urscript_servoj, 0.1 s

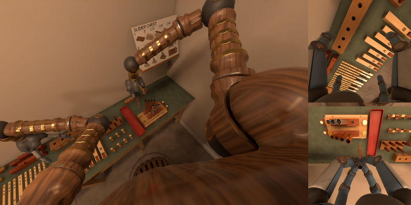R joints 35 109 -116 119 89 -57 23, 604 -117 1093, 10 2 -100, 53 84 7, 12, tips 0 -14 179, 16 0 178, 0 17 179, -15 0 179. L joints -21 50 84 107 -52 -105 12, 536 541 980, 0 0 -100, 0 -100 0, 195, tips 0 110 179, 110 0 179, 0 -110 179, -110 0 179. Torso joints 484. Base. Head -25 56. Camera 103 -30 1716, 50 -24 -83, -42 -91 0
servoj([0.6166, 1.8980, -2.0257, 2.0694, 1.5560, -0.9873, 0.4027]) # right
rq_move(239) # right
set_thumb([0.000, -0.014, 0.179]) # right
set_index([0.016, 0.000, 0.178]) # right
set_middle([0.000, 0.017, 0.179]) # right
set_ring([-0.015, 0.000, 0.179]) # right
servoj([-0.3750, 0.8786, 1.4672, 1.8736, -0.9158, -1.8413, 0.2017]) # left
rq_move(0) # left
set_thumb([0.000, 0.110, 0.179]) # left
set_index([0.110, 0.000, 0.179]) # left
set_middle([0.000, -0.110, 0.179]) # left
set_ring([-0.110, 0.000, 0.179]) # left
set_torso([0.484])
set_base([0.000, 0.000, 0.0000])
set_head([-0.4378, 0.9800])

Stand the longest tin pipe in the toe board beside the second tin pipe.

servoj([0.7086, 1.8921, -1.9750, 2.2071, 1.5057, -1.0268, 0.4679]) # right
rq_move(255) # right
set_thumb([0.000, -0.006, 0.174]) # right
set_index([0.005, 0.000, 0.172]) # right
set_middle([0.000, 0.004, 0.172]) # right
set_ring([-0.003, 0.000, 0.172]) # right
servoj([-0.3754, 0.8791, 1.4660, 1.8751, -0.9166, -1.8418, 0.2014]) # left
set_torso([0.483])
set_base([0.000, 0.000, -0.0003])
set_head([-0.4355, 0.9800])
